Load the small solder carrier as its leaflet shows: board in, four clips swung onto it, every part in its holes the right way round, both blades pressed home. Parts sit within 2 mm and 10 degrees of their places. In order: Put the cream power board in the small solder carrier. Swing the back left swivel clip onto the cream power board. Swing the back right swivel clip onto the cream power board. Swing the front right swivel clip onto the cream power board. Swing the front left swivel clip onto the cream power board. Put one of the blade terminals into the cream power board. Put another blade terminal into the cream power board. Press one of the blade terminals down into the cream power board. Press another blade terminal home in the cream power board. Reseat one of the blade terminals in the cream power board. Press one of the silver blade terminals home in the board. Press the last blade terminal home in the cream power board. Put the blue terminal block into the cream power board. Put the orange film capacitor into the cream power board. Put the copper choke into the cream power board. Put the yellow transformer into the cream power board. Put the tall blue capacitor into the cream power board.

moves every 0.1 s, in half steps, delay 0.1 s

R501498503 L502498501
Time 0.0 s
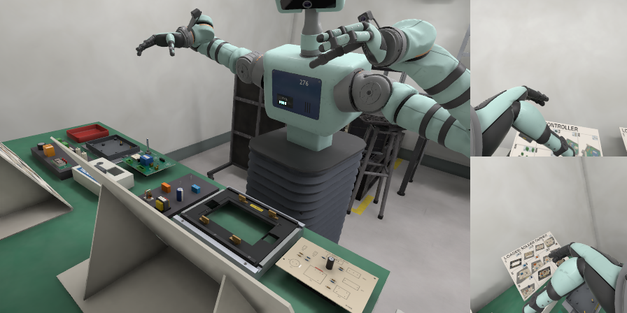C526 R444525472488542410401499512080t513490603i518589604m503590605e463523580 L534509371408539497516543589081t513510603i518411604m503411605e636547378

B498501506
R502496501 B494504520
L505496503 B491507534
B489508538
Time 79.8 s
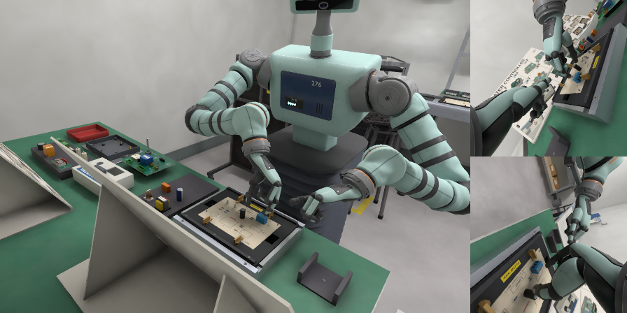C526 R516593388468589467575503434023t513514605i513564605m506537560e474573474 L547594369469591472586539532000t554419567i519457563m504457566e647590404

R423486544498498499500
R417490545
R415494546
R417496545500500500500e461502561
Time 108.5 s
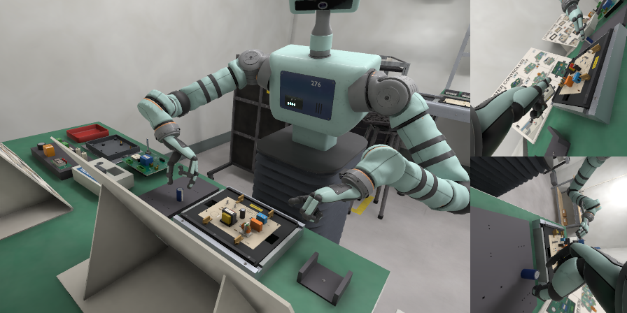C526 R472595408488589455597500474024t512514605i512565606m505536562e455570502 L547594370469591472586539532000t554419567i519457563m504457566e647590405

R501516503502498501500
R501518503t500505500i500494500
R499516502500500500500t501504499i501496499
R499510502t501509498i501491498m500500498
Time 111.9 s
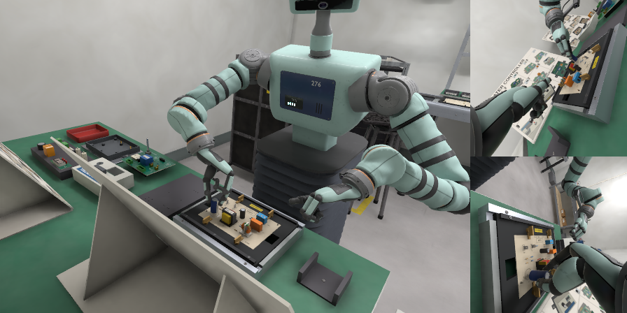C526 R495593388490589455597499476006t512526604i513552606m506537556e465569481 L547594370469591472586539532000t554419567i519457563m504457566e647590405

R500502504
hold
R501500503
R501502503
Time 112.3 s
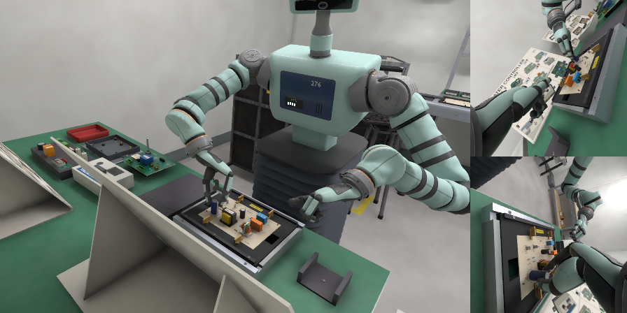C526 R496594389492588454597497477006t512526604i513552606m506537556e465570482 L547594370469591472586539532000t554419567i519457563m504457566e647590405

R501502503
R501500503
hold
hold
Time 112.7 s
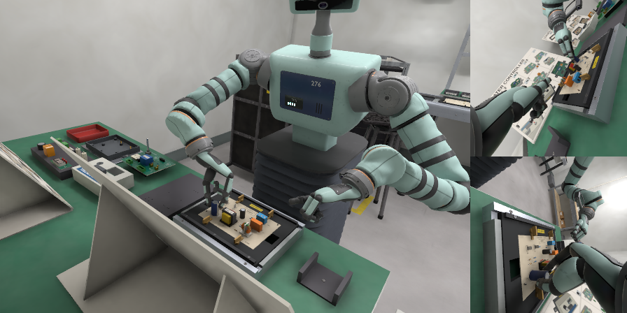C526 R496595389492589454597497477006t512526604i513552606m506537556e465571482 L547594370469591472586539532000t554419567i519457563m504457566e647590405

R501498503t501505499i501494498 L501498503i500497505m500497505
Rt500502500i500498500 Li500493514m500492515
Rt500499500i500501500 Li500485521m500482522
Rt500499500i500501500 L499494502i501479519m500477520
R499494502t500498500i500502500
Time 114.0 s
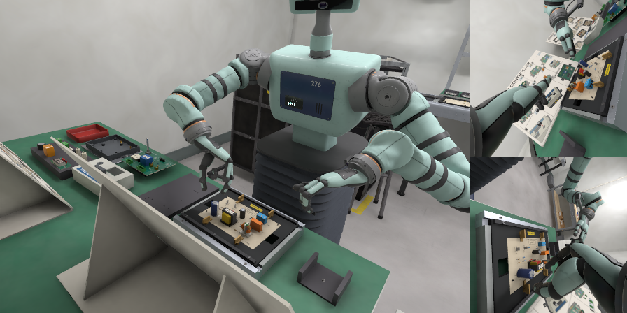C526 R492582391491588454597497477019t513517605i513561605m506537562e460563484 L549581368469591472586539532000t554419567i519433588m504429593e649580396

R441446552 L531444478e519462486
R438456553 L532458476
R443470548 L531470478
R457482536 L523480483
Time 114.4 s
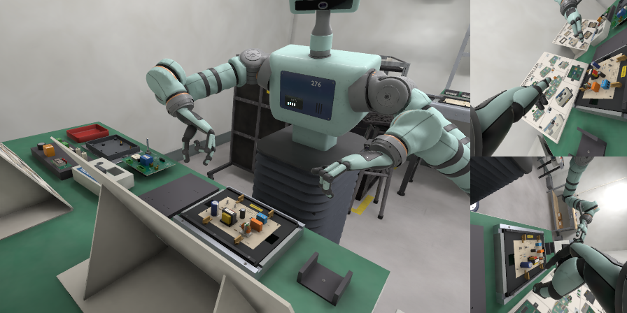C526 R480572402492589454597497477019t513517605i513561605m506537562e453558493 L555571363469591472586539531000t554419567i519433588m504429593e654573395

R474488522 L515488490
R487494511
L502496501
hold
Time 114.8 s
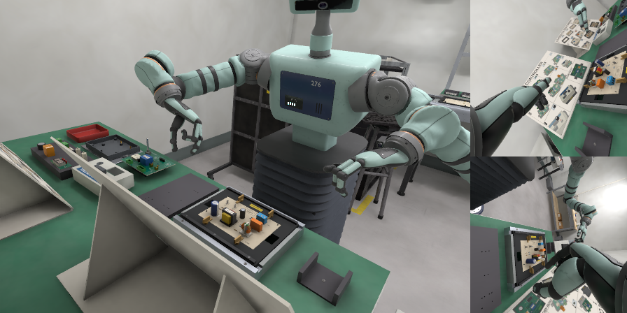C526 R475570406492589454597497477019t513517605i513561605m506537562e451557496 L558569360469591472586539532000t554419567i519433588m504429593e655572395

hold
hold
hold
hold
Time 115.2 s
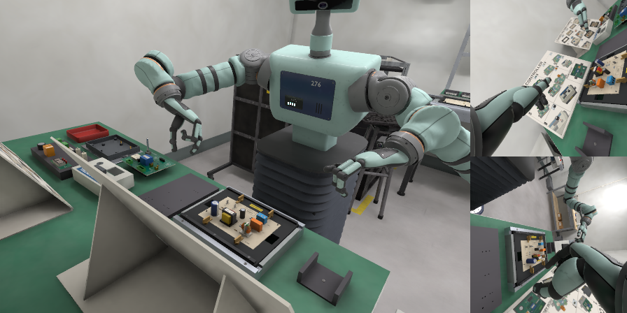C526 R475570406492589455597497477019t513517605i513561605m506537562e451557496 L558569360469591472586539532000t554419567i519433588m504429593e655572395

hold
hold
hold
hold
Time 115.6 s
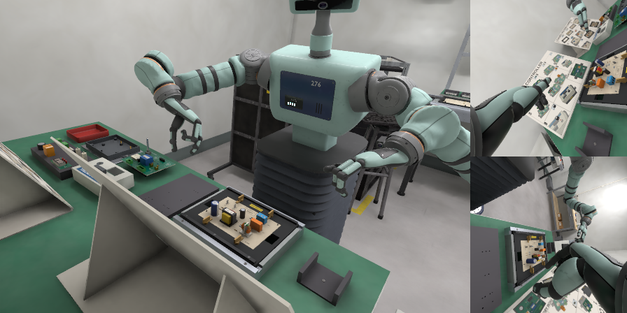C526 R475570406492589455597497477019t513517605i513561605m506537562e451557496 L558569360469591472586539532000t554419567i519433588m504429593e655572395

done
